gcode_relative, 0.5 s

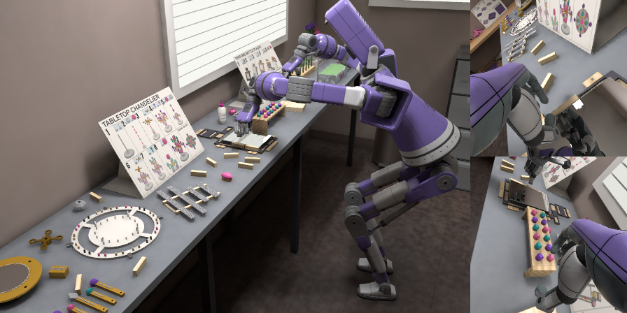R 471 -230 153, 0 0 -100, 70 71 0, 39, tips 15 10 116, 15 84 117, 6 43 74, -10 40 66. L 622 175 57, 0 1 -100, -35 -94 0, 11, tips 18 -29 106, 17 -65 108, 7 -44 74, -10 -40 66. Base. Camera 256 1870 827, 21 -87 -45, -98 -22 -3

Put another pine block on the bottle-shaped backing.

T2 G91 G1 X-30.6 Y11.2 Z37.1 A-0.1 B-0.2 C-30.7 S10.8
